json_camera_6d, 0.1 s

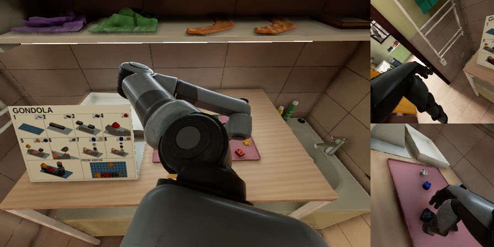R 99 100 683, 0 71 70, -60 -56 57, 49, tips 17 14 124, 27 80 125, 6 79 125, -13 41 66. L -507 197 150, 0 71 70, 96 19 -19, 96, tips 17 13 122, 29 -106 123, 6 -107 125, -18 -107 121. Base. Head -75 45. Camera 595, 0 -71 -70
{"right": {"position": [0.099, 0.100, 0.683], "rotation": [-0.800, 0.422, -0.426, -0.599, -0.563, 0.569], "gripper": 0.049, "thumb": [0.017, 0.014, 0.124], "index": [0.027, 0.080, 0.125], "middle": [0.006, 0.079, 0.125], "ring": [-0.013, 0.041, 0.066]}, "left": {"position": [-0.507, 0.197, 0.150], "rotation": [0.266, -0.678, 0.686, 0.964, 0.186, -0.190], "gripper": 0.096, "thumb": [0.017, 0.013, 0.122], "index": [0.029, -0.106, 0.123], "middle": [0.006, -0.107, 0.125], "ring": [-0.018, -0.107, 0.121]}, "base": [0.000, 0.000, 0.000], "head": [-1.302, 0.779]}

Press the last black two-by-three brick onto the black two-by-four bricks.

{"right": {"position": [0.100, 0.109, 0.694], "rotation": [-0.800, 0.422, -0.426, -0.600, -0.563, 0.569], "gripper": 0.041, "thumb": [0.017, 0.018, 0.124], "index": [0.027, 0.075, 0.125], "middle": [0.006, 0.074, 0.125], "ring": [-0.013, 0.041, 0.066]}, "left": {"position": [-0.506, 0.197, 0.150], "rotation": [0.266, -0.677, 0.686, 0.964, 0.186, -0.189], "gripper": 0.096, "thumb": [0.017, 0.013, 0.122], "index": [0.029, -0.106, 0.123], "middle": [0.006, -0.107, 0.125], "ring": [-0.018, -0.107, 0.121]}, "base": [0.000, 0.000, 0.000], "head": [-1.302, 0.779]}
